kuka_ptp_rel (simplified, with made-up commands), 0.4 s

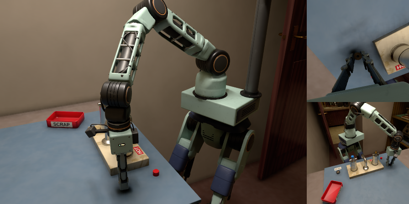R joints 19 51 38 88 -36 55 -116, 579 63 45, -2 0 -100, -54 -84 1, 27. Torso joints 363. Base. Camera 992 601 581, -66 -65 -39, -70 71 0

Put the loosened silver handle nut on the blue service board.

PTP_REL {A1 -0.50, A2 1.07, A3 -0.63, A4 -0.11, A5 -0.55, A6 -0.92, A7 0.38}
GRIP(0.0)
